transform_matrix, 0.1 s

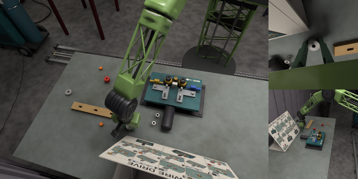R 1086 -30 853, 0 0 -100, 36 -93 0, 35. Base. Camera 1264 229 1648, -38 -39 -84, -60 79 -10
matrix: 0.933 0.361 -0.002 1.086 0.361 -0.933 0.001 -0.030 -0.001 -0.002 -1.000 0.853; gripper: 0.035
base: 0.000 0.000 0.000

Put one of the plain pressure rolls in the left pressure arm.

matrix: 0.932 0.361 -0.002 1.086 0.361 -0.932 0.001 -0.030 -0.001 -0.002 -1.000 0.860; gripper: 0.023
